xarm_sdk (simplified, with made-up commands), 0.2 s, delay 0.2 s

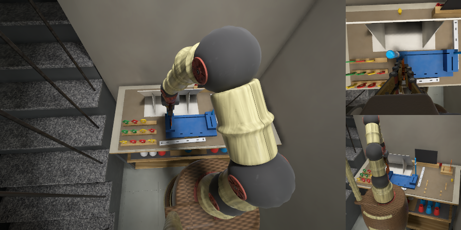R 521 131 237, 21 -3 -98, -8 -100 1, 5. Base. Camera 42 186 1035, 48 -7 -88, -14 -99 0
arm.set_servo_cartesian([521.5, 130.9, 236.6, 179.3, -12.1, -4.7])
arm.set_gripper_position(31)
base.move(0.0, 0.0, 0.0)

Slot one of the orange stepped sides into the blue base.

arm.set_servo_cartesian([524.1, 137.5, 215.8, 179.8, -12.1, -4.7])
arm.set_gripper_position(0)
